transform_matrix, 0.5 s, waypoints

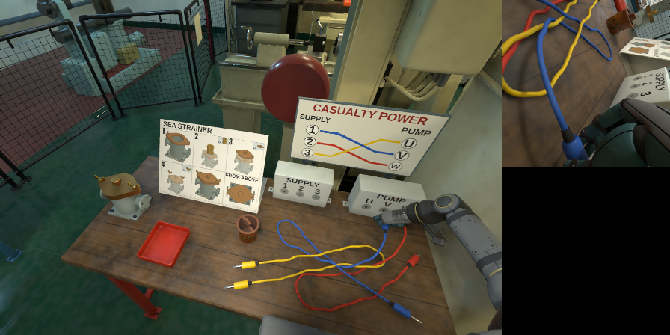R 553 -158 58, 34 -10 -94, 1 99 -10, 14, tips 14 23 105, 17 50 106, 4 49 105. Base. Camera 19 178 754, 70 17 -70, 24 -97 0
matrix: -0.940 0.010 0.340 0.553 -0.025 0.995 -0.099 -0.158 -0.339 -0.102 -0.935 0.058; gripper: 0.014; thumb: 0.014 0.023 0.105; index: 0.017 0.050 0.106; middle: 0.004 0.049 0.105
base: 0.000 0.000 0.000

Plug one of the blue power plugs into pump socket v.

matrix: -0.940 0.010 0.340 0.572 -0.026 0.995 -0.099 -0.158 -0.340 -0.102 -0.935 0.058; gripper: 0.000; thumb: 0.012 0.039 0.100; index: 0.017 0.040 0.103; middle: 0.004 0.043 0.102
